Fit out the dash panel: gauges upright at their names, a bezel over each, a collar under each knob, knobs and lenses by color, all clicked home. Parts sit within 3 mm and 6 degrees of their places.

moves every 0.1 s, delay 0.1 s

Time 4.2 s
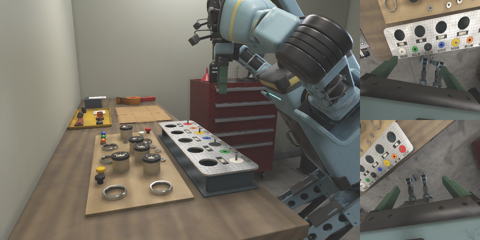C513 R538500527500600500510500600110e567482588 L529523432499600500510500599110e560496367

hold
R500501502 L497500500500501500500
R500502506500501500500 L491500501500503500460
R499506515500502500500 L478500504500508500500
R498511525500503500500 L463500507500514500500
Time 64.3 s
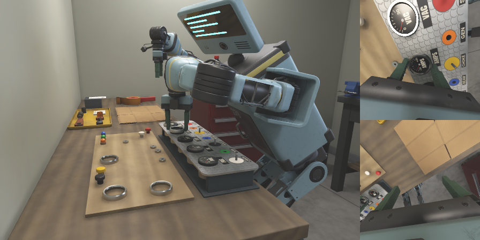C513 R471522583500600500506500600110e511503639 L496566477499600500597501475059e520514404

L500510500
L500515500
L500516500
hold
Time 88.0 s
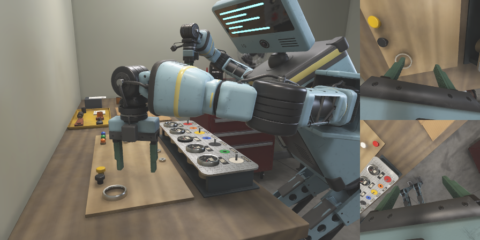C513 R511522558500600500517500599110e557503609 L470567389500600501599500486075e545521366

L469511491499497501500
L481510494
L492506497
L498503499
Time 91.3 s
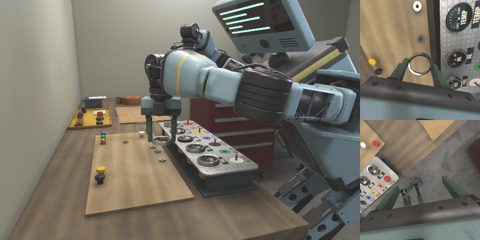C513 R511522558500600500517500599110e557503609 L487560428499600500599501490059e540517372

L534504550500500499500
L532505547
L524504536
L515504523
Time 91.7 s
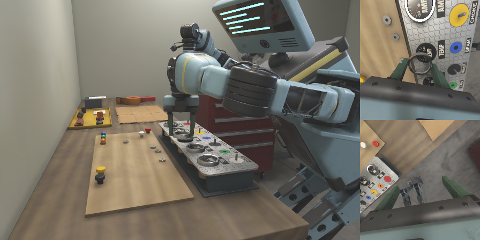C513 R511522558500600500517500599110e557503609 L501562449499600499599501489059e536516380

L507503510
L502502503
hold
hold
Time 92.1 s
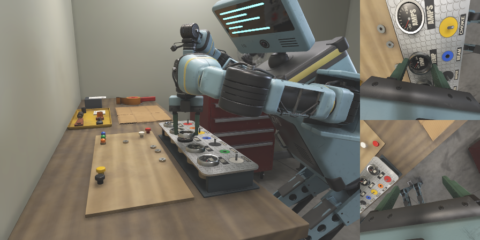C513 R511522558500600500517500599110e557503609 L504563453500600500599500490059e534516383

hold
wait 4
L498503499e501498499
L497506498
L498507499
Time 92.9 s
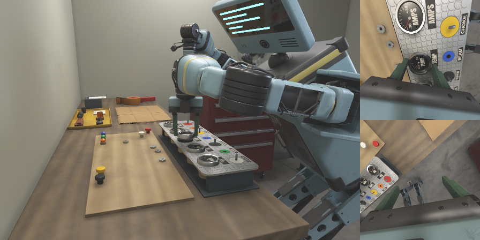C513 R511522558500600500517500599110e557503609 L503564453500600500599500489059e534516383

L499507500
L500508500
L500508500
L500510500
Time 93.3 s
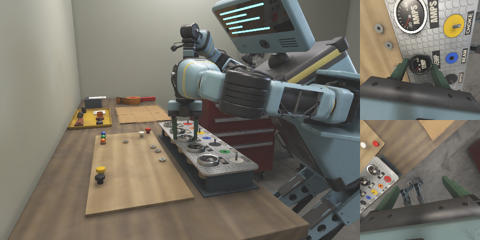C513 R511522558500600500517500599110e557503609 L503567453499600500599501489059e534518383

L500515500500500500500
L500516500
hold
hold
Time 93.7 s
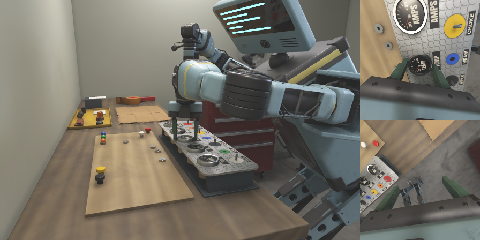C513 R511522558500600500517500599110e557503609 L503568453499600501599501490059e534518382

L499508499
L499503499
L499501500
L499500500
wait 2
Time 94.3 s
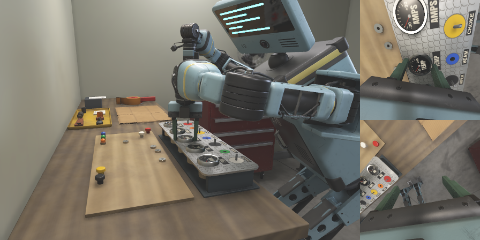C513 R511522558500600500517500599110e557503609 L503568453499600500599501490059e534519382

L499499500500500500510
hold
L500500500
hold
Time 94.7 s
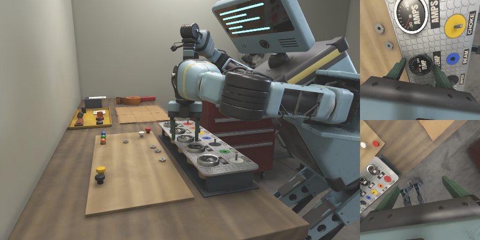C513 R511522558500600500517500599110e557503609 L503568453499600501599501490069e534518382

L501497500
L500491500
L498488500500497500500
L495489501500492500500
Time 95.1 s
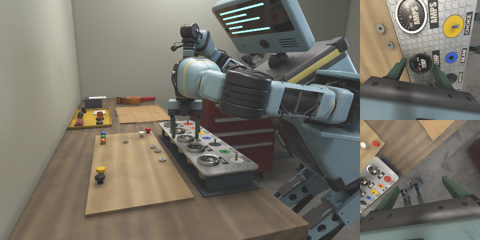C513 R511522558500600500517500599110e557503609 L503565453499600501600501490069e534518383

L488493503500482500469e498493507
L479497505500467500500e495492514
L472499507500457499500e493496518
L470500507500453500500e493497519
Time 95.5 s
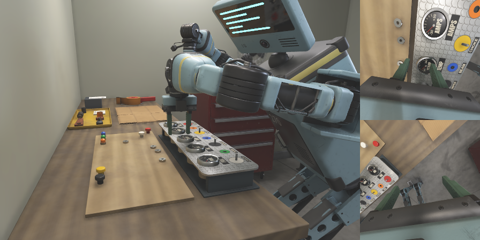C513 R511522558500600500517500599110e557503609 L496563454499600500596501527045e533515386

L470501507500452500500e493498520
L470501507500453500500e493498522
L474511507500460500500e494502519
L482526505500472501500
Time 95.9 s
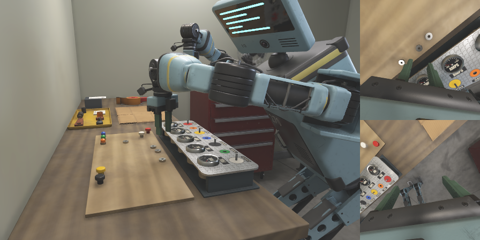C513 R511522558500600500517500599110e557503609 L483563457500600500555500584038e530514395

L490531502500484501500
L496525500
L500516500501499500500
L501507500
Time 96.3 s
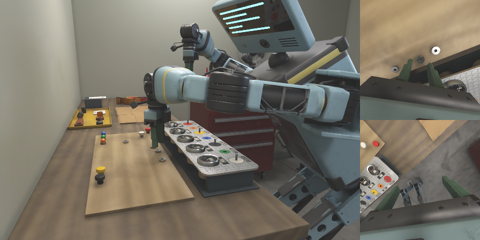C513 R511522558500600500517500599110e557502609 L479575458499600500536500593038e528519399

hold
hold
hold
L498507501
L497513502499500500500
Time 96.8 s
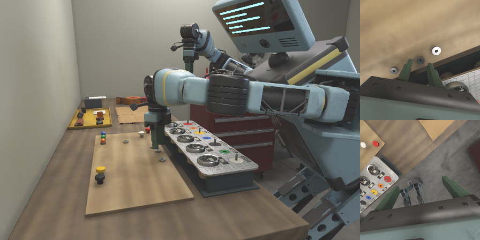C513 R511522558500600500517500599110e557502609 L479576458499600501536500593038e528520398

L498513501
L500508501
hold
L500501500
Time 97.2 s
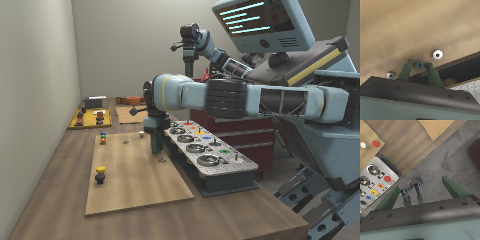C513 R511522558500600500517500599110e557502609 L479581459500600500536500593038e527523399

L500500500500500500462
L500500500
hold
hold
hold
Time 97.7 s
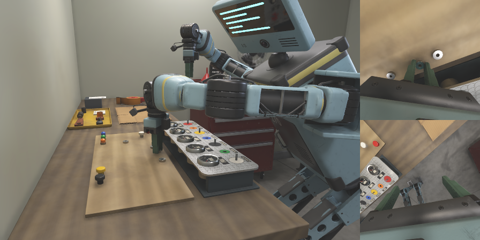C513 R511522558500600500517500599110e557502609 L479581459499600500536500593021e527523399

hold
L501487500
L503473497
L513461489e507478484
L524456479e513474472
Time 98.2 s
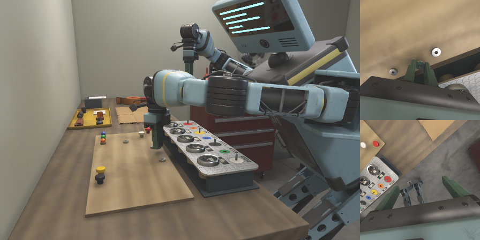C513 R511522558500600500517500599110e557502609 L479575458499600500536500593021e528520399

L534461470e519479460
L542471464e523487454
L545483461e527492452
L545495461
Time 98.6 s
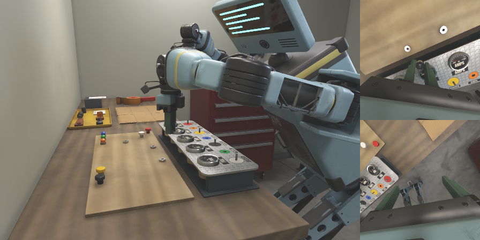C513 R511522558500600500517500599110e557503609 L493558446498600500536500593021e536511382

L545501461
L545502461
L546503461
L546504461e544506460
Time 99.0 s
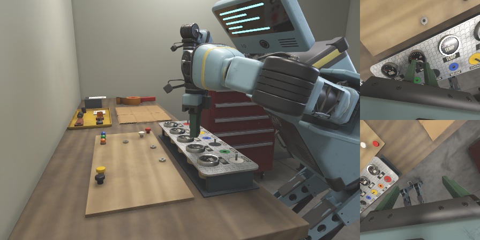C513 R511522558500600500517500599110e557503609 L515557427499600500536500593021e554513358

L544505462
L541505464
L532504473
L520504483
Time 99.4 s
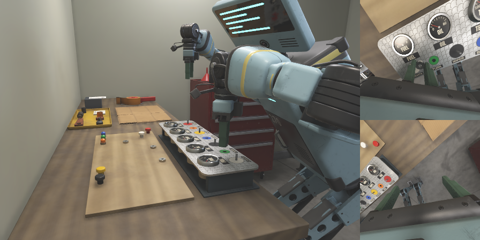C513 R511522558500600500517500599110e557503609 L532559413499600500536500593021e569516347

L509503492
L503502497
hold
L500501500
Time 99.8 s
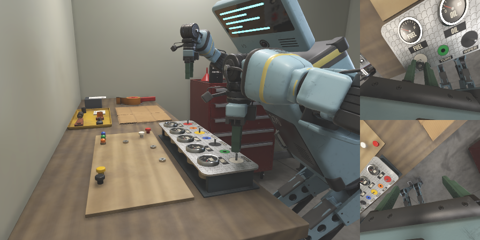C513 R511522558500600500517500599110e557503609 L537560408499600500536500593021e576518343

hold
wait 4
L501503501
L501506502
L501507501
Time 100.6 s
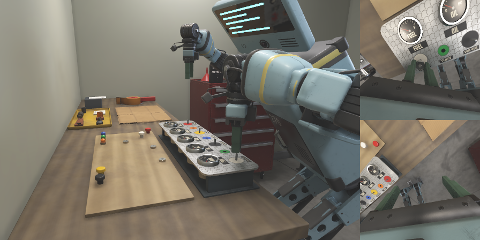C513 R511522558500600500517500599110e557503609 L538561409499600500536500593021e576518343

L500508500
L500510500
L500512500
L500510500
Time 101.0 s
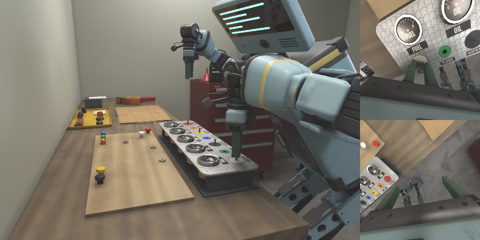C513 R511522558500600500517500599110e557503609 L538565409499600500536500593021e576520343

L500506500
hold
L500501500
hold
hold
